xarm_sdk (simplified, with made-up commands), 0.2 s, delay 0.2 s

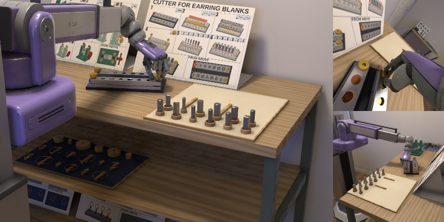R 705 -27 53, 1 -3 -100, 12 -99 3, 16, tips 10 33 121, 24 65 123, 5 62 122, -8 29 65, -17 31 57. Base. Camera -864 -854 626, 83 42 -37, 45 -89 1
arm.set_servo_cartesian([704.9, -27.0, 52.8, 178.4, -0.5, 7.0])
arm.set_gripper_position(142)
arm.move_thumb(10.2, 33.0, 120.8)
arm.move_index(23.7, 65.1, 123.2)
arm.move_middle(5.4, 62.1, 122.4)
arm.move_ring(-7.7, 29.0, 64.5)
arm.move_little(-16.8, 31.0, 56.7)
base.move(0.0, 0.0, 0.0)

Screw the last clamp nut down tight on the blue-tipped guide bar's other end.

arm.set_servo_cartesian([706.5, -26.1, 52.8, 177.9, 0.3, -39.9])
arm.set_gripper_position(8)
arm.move_thumb(19.1, 57.9, 109.8)
arm.move_index(21.3, 49.9, 119.2)
arm.move_middle(5.3, 49.0, 116.4)
arm.move_ring(-7.8, 29.4, 63.1)
arm.move_little(-16.2, 31.1, 57.5)
base.move(0.2, -0.1, 0.0)
